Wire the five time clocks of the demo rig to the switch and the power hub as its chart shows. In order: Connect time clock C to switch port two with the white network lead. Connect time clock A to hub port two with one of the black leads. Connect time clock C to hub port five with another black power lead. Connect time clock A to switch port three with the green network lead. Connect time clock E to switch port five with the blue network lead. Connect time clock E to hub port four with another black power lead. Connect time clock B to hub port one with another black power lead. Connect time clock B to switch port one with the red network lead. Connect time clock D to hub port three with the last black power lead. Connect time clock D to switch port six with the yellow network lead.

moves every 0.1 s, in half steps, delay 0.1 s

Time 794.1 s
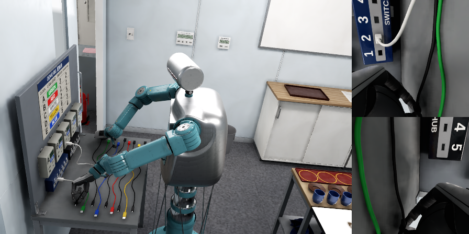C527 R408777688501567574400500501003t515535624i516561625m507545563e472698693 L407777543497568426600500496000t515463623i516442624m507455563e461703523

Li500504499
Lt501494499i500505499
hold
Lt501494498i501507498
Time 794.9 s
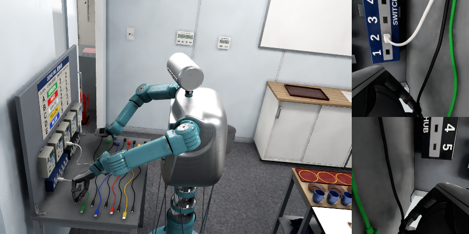C527 R410773687500567574400500500004t515534624i515561626m507545562e472695696 L408773543496568426600500495001t515464624i516441625m507455563e460700521

R577452494500490500500t501509498i502490497 L553452505500508500500t500493498i501508498
R582452496500490500500t501511497i502488496 L559452504499510498500t501491497i502510497
R586458499501490497500t501513496i502487495 L563454502499510498500t501489497i502511496
R587460500502490499500t502514495i502486495e542478543 L565458498498510501500t501488496i502513495
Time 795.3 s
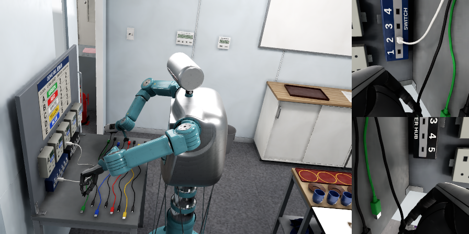C527 R425763686494567574400499493004t515535624i516561626m507545562e480689707 L419763544491568427599500488001t515464624i516441625m507455563e460695513

R590466501502490499500t502516494i503484494e543480540 L566464496498510501500t501486496i502514495
R586472503500492500500t502517494e545486537 L563472495499508498500t502484494i503515494
R580476504500492500500e545490532 L559476495499508498500
R569480505502494499500 L550480495500506500500
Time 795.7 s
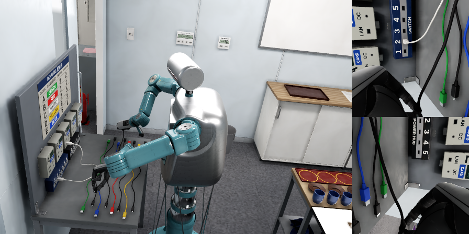C527 R443755686489567573401499485003t515535624i516560625m507545562e489685716 L433756544485568428598501480000t515463624i516442625m507455563e461692507

R553484505501496497500 L539484497498504501500
R529492503 L521492497497502499500
R509498500500498500500t502511496i501488496 Lt501490497i500511496
Rt501507498i500493498 Lt501495499i500507498
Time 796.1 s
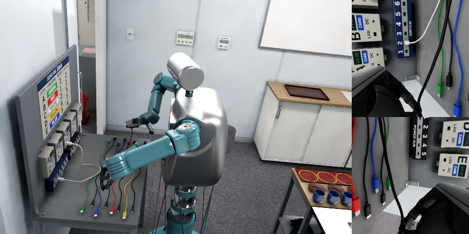C527 R454752687486567573402500482003t515535624i517560625m507545562e496684720 L441752543482567428597501476000t515463624i518442625m507455563e462692505

Li500507498
hold
Lt501493498
hold
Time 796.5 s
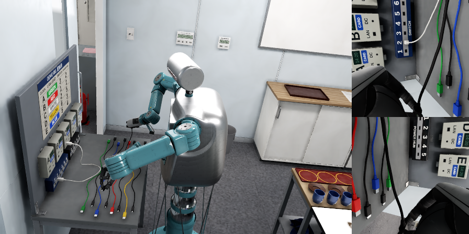C527 R455752687486567573402500481004t515534624i516561625m507545562e497684720 L441752543482567428597500477001t515464624i516442625m507455563e462692505

hold
hold
hold
hold
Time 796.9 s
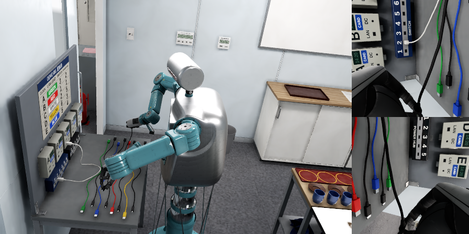C527 R454752687486567573402500481004t515534624i516561625m507545562e496684720 L441752543483567428597500477001t515464624i516442625m507455563e462692505

hold
hold
hold
hold
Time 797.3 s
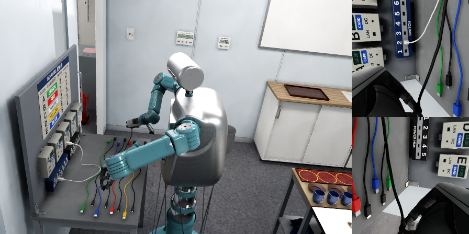C527 R454752687486567573402500481004t515534624i516561625m507545562e496684720 L441752543483567428597500477001t515464624i516442625m507455563e462692505

R476494502 L481484508e491482505
R451488502 L459468516500502500500e486470508
R426484502 L436460524500506500500e485462506
R412480498500498500500 L426464527500512500500e486462508
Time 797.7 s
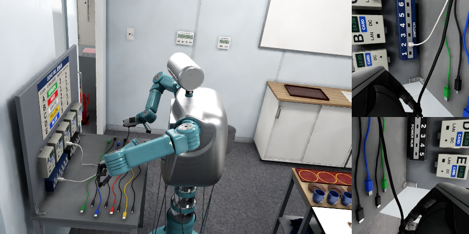C527 R448750687486567573402500481004t515534624i516561625m507545562e495683720 L435748545482567428597500476001t515464624i516442625m507455563e461689506

R414480488500490500500i501491498m500500501 L430472534498524501500e489464508
R420484475500480500500t501510497i501490497 L439480543498534501500t501491497i501508497e491470509
R427488467500470500500t501512496i502488496 L447482549498538501500t501489496i501510496e493472508
R433490461500466500500t501514496i502486495 L451484552498538501500t502488496i502512496e493476508
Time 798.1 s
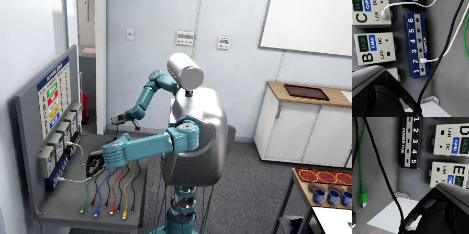C527 R427746682477567571405501469004t515534624i516560626m507545563e488679716 L419742555466566433589500455000t515464624i516442625m507455563e458680509

R438490457500464500500t502515495i503485495 L454484553499540503500t501487495i502513495e495480507
R441492455498464501500t502517494i503484494 L456486554499540503500t502485495i503515495e496480505
R443490454498464501500 L459484554499540503500i503516494e497480506
R446492455500464500500 L464484556499538503500e497482506
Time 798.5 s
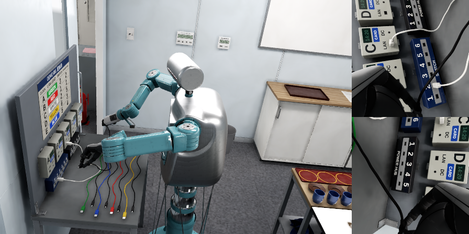C527 R415745674462567564415500448003t515535624i516560626m507545563e485677714 L409739565449564442575500434000t515463624i517442625m507455563e457677510

R450494454500464500500 L467484557499538503500e497482506
R452496453498464501500 L472486557498540501500e497484506
R455498452498464501500 L474486557499540503500e497484506
R458502452500464500500 L479486557501538502500
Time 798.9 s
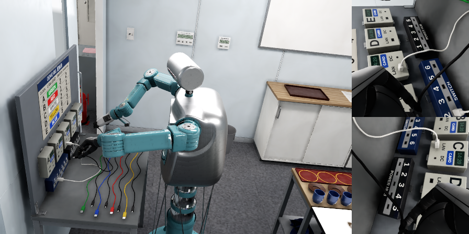C527 R403743663446567551431500427003t515535624i516560625m507545563e481675711 L402735578434563458553500415000t515463624i517442625m507455563e456673512

R463510454500466500500 L481486556501538502500
R468516454500466500500t502515495i502485494 L484488554499538503500
R474522453498464501500t502516495i502484494 L489490554499538503500
R481528453497464499500 L490490553501540502500
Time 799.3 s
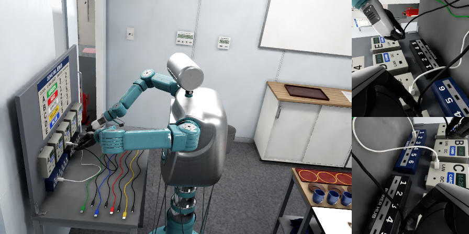C527 R395746653435567536452501412003t515535624i516560625m507545563e476676707 L398733591424561478528500404000t515463624i517442625m507455563e455670514

R491532455500464500500 L495490553501540502500e496488514
R498536455500466500500t502514495i502486495m500500499 L497492549500538504500t502486495i501514494e497488515
R504538457500466500500t502509497i502491497 L499494548500538504500t501492498i500509497
R507540459500466500500t502507498i501493498 L503496546501538502500t501494498i500506498
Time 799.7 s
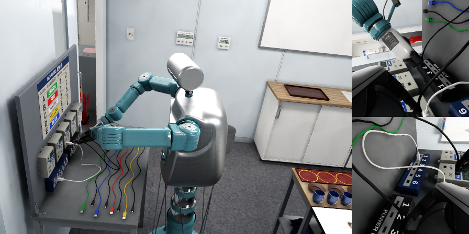C527 R393754641427567516479501402003t515534624i516560625m507545562e473681702 L397731605419559503496500400000t515464624i516442625m507455563e454668518

R508542464500468500500 L508500544501538502500
R503542469498472501500t501508498 L510502543502540504500
R488542482498482501500m500500501 L512504539501540502500
R472542495 L515506535501536502500
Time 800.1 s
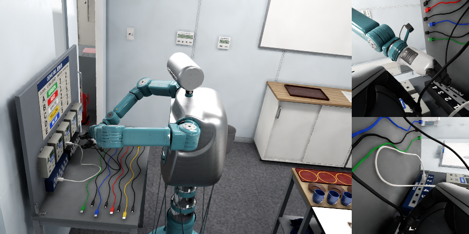C527 R394762634426567502498500400004t516534624i516560625m507545562e472687699 L398731614422558524471500404001t515464624i516442625m507455563e454668521

R466526500 L509508529501532502500
R470512500 L501508522501526502500
R481502499 L498504513501516502500
hold
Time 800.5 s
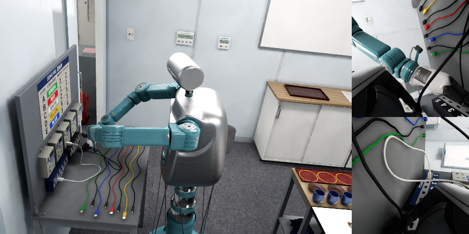C527 R388767634426567501499500400004t516534624i516560625m507545563e470693693 L400732620428556540451500413001t515464624i516442625m507455563e453671524

hold
hold
hold
R497498499500500496500
R494496501501498493500
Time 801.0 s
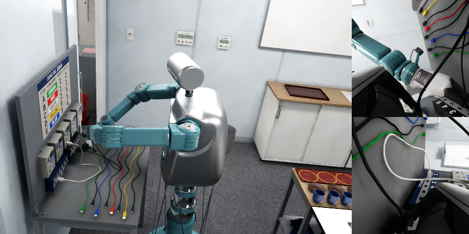C527 R387767634426567501499500400004t516534624i516560625m507545563e470693693 L400732620428556541450500413001t515464624i516442625m507455563e453671525

R494496501
R494500501
R495500498
R493500499500498500500
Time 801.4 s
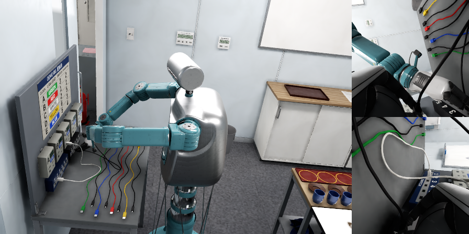C527 R386766634428569500500500400004t516534624i516560625m507545563e468691691 L400732620428556541450500413001t515464624i516442625m507455563e453671525

R492500502500496500500
R493500504500496500500
Rt499510497i501491497
R494500501t499511496i502489496
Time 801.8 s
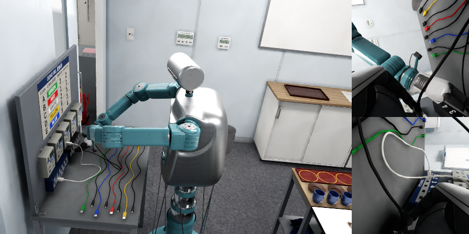C527 R385766634428569498503500400004t516534624i516560625m507545563e467691690 L400732620428556541450500413001t515464624i516442625m507455563e453671525

Rt499513496i502488496 L500500500
Rt500514495i502486495
Rt500520493i503481493
R492500502507494501500t503531486i506471486
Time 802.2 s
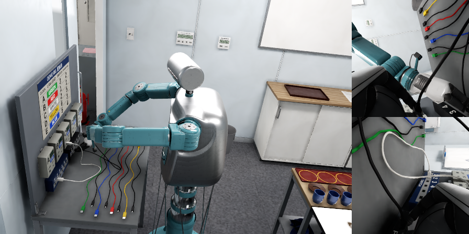C527 R385766634428569498503500400003t516535624i516560625m507545563e467691690 L400732620428556541450500413001t515464624i516442625m507455563e453671525

R490500503512488500500t503536482i507466481
R486498503512490500500i507465481
R484498504508494502500
R482498505505496502500
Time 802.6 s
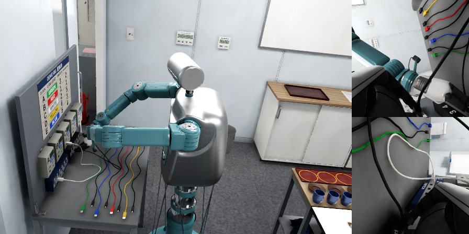C527 R384767634428570498509507401002t516536624i516560625m507545563e465689688 L400732620428556541450500413001t515464624i516442625m507455563e453671525

R481498506
R480496504
R481496503
R480498502
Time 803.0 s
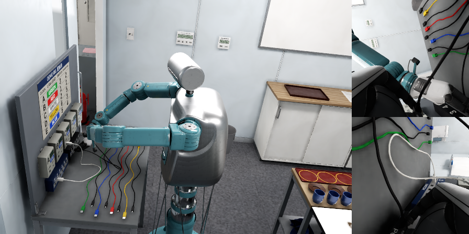C527 R384766634429570497512508401002t517536624i516560625m507545563e464688687 L401732620428556541450500413001t515464624i516442625m507455563e453671525

R479502500
R479504503
R478502505t502535482
hold
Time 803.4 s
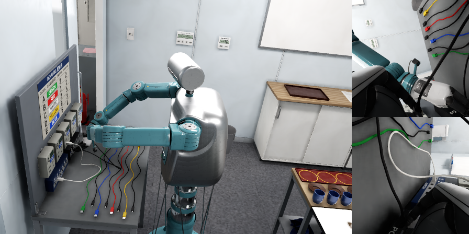C527 R383767634428570497511508401001t518536624i516560625m507545563e464688685 L400732620428556541450500413001t515464624i516442625m507455563e453671525

R487500505499502503500
R490500503496506502500
R496500500496510500500
R497500499494512501500
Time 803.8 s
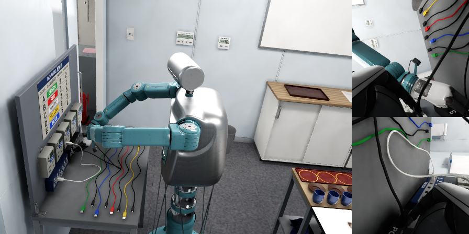C527 R383766634428570498509506401002t518536624i516560625m507545563e464689686 L400732620428556541450500413001t515464624i516442625m507455563e453671525

R497502499492512502500
R497500499494508501500
R496500500
R496500500
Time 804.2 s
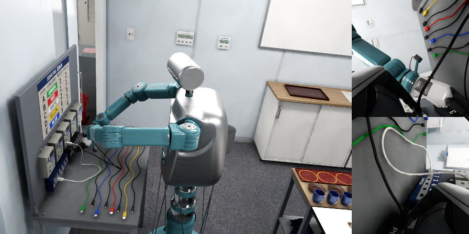C527 R383766634428569500503502400002t517536624i516560625m507545563e466691688 L400732620428556541450500413001t515464624i516442625m507455563e453671525

hold
Rt503527488i505473488 Lt500494498i501507498
R498500501t501510497i502490497
R500498500t500499500i501500500
Rt500499500i500501500
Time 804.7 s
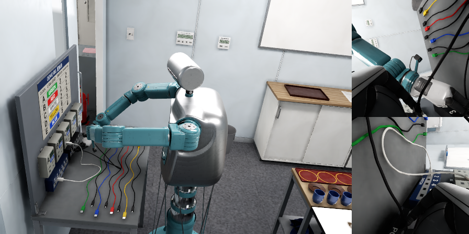C527 R383766634428569500503502400003t517535624i516561625m507545563e466691688 L400732620428556541450500413001t515464624i516442625m507455563e453671525

Rt500499500i500502500
R503496501t500499500i500502500
R509492500t500494500i500505500m500499502 L501500497
R523480501t499493500i499505500m500499505 L500498484499496498500
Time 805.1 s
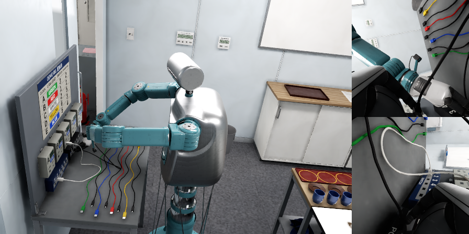C527 R383766634428569500502502400007t517533624i516563625m507545563e466690688 L400732620428556541450500413001t515464624i516442625m507455563e453671525

R540468499t499495500i499503500m499498507 L499496464499490498500
R556446499i499500500m499499507 L500492445498484496500
R567428498t499500500m500500502 L501490431497480495500
R572420490499494498500m500500502 L502490424497478495500t500492498i501508497
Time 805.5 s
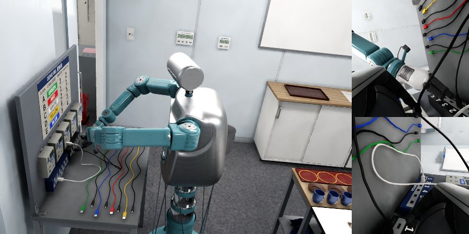C527 R393757634428569500502502400014t516527624i515567626m506543571e468682696 L400731611426558534458500409001t515464624i516442625m507455563e454669519

R569422476499488498500m500500502 L502492421499478494500t500493499i501507498
R555426454501482497500 L501494419499478494500
R540428435500480496500m500500502 L499498419497480495500t501492498i501507498
R522436420500480496500 L497500420497480495500t501493498
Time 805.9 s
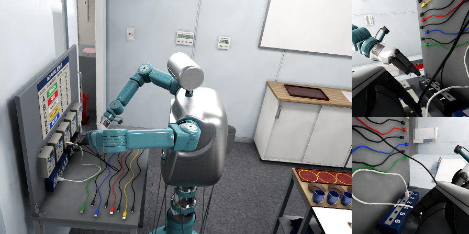C527 R407738624429570491514502401013t515527624i515567626m506543573e470661700 L400730591424562520475500403001t514464625i516441625m507455563e459663504

R507444409501480497500 L495502421499480494500
R499450402501480497500m500501501 L492508422500480496500
R496452402499480498500 L486512424500480496500
R494454401499480498500 L482520425499482494500
